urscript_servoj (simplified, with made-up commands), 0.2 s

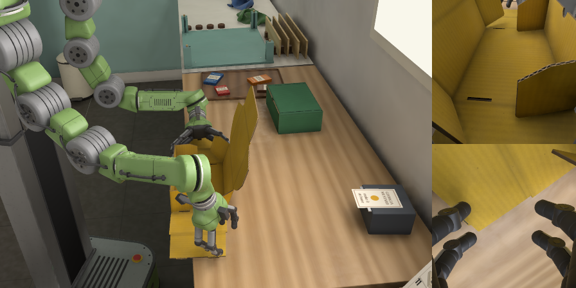R joints 20 23 25 56 155 122 50, 615 -316 900, 18 25 -95, 31 91 29, 64, tips 18 -41 147, 18 39 147, -18 39 147, -18 -39 147. L joints 11 -11 22 76 106 -101 29, 487 31 902, 28 -92 -26, -96 -29 -2, 126, tips 19 91 135, 18 -92 135, -18 -92 135, -18 91 135. Torso joints 755. Base. Camera 790 -1115 1711, -18 82 -55, 98 19 -3
right: servoj([0.3543, 0.4081, 0.4328, 0.9736, 2.7085, 2.1350, 0.8772])
right: rq_move(126)
right: set_thumb([0.018, -0.041, 0.147])
right: set_index([0.018, 0.039, 0.147])
right: set_middle([-0.018, 0.039, 0.147])
right: set_ring([-0.018, -0.039, 0.147])
left: servoj([0.1958, -0.1858, 0.3802, 1.3319, 1.8555, -1.7594, 0.5035])
left: rq_move(0)
left: set_thumb([0.019, 0.091, 0.135])
left: set_index([0.018, -0.092, 0.135])
left: set_middle([-0.018, -0.092, 0.135])
left: set_ring([-0.018, 0.091, 0.135])
set_torso([0.755])
set_base([0.000, 0.000, 0.0000])

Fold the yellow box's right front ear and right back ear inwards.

right: servoj([0.3384, 0.3699, 0.4369, 1.0067, 2.7127, 2.1243, 0.9063])
right: rq_move(125)
right: set_thumb([0.018, -0.040, 0.147])
right: set_index([0.018, 0.040, 0.147])
right: set_ring([-0.018, -0.039, 0.146])
left: set_thumb([0.019, 0.090, 0.136])
left: set_index([0.018, -0.089, 0.136])
set_base([0.000, 0.000, 0.0002])
